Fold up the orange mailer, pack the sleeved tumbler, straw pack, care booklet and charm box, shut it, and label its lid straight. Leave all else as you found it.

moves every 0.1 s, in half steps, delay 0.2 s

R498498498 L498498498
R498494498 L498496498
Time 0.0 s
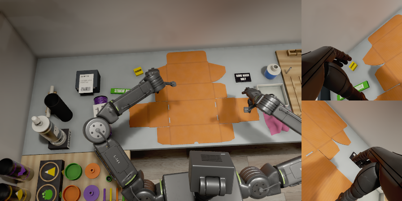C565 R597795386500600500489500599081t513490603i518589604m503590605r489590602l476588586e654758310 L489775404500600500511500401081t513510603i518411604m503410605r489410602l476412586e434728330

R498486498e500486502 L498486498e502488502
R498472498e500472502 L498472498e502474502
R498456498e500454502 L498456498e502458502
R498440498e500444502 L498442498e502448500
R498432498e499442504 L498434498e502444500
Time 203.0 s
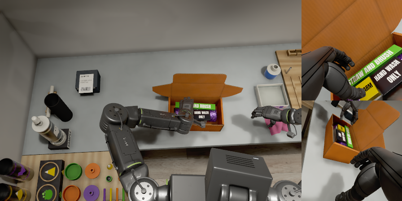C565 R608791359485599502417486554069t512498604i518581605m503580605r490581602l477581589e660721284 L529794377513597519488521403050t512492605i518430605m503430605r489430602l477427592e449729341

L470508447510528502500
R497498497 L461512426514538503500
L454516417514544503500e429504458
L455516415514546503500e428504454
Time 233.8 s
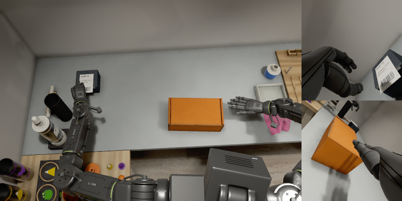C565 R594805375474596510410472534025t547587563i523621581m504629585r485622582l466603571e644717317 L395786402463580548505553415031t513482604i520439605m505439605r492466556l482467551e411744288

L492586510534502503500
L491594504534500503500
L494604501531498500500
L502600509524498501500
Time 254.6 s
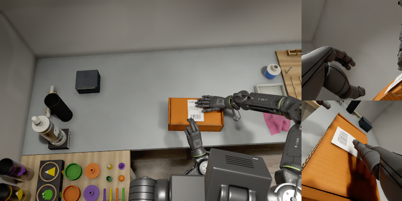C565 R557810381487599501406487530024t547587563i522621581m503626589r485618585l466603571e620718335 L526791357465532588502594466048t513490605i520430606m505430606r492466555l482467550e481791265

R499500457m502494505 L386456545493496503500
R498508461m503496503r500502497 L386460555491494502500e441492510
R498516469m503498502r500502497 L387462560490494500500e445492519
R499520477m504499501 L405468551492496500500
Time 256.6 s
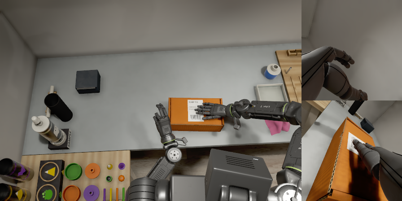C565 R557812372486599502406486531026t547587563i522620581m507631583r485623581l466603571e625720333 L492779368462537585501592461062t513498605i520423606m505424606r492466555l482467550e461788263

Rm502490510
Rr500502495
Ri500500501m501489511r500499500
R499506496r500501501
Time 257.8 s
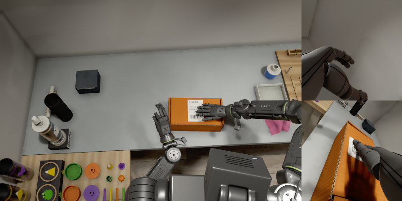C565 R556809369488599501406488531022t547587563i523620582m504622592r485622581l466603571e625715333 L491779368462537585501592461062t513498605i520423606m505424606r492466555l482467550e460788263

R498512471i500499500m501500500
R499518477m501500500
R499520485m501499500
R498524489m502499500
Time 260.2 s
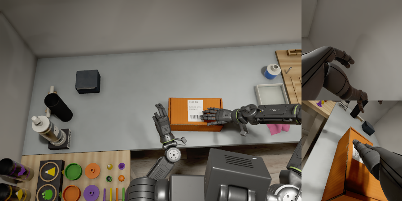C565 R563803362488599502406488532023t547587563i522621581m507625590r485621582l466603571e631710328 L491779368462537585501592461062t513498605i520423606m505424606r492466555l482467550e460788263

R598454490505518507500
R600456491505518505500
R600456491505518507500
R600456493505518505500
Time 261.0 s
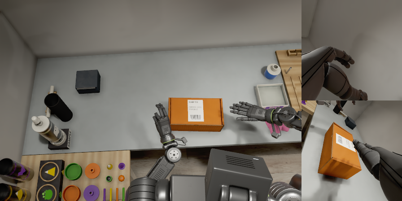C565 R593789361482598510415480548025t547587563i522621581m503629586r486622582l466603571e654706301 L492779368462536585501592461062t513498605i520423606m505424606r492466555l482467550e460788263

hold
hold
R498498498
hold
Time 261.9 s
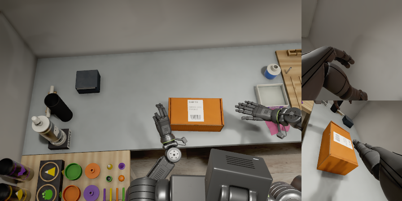C565 R596788361482598510416479550025t547587563i522621581m503629586r486622582l466603571e656707295 L492779368462537585501592461062t513498605i520423606m505424606r492466555l482467550e460788263

hold
hold
hold
hold
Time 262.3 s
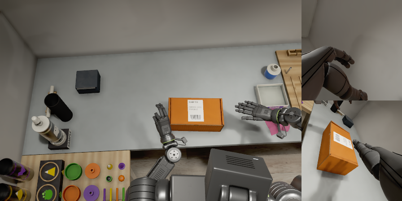C565 R596788361482598510416479549025t547587563i522621581m503629586r486622582l466603571e656707295 L492779368462537585501592461062t513498605i520423606m505424606r492466555l482467550e460788263

done
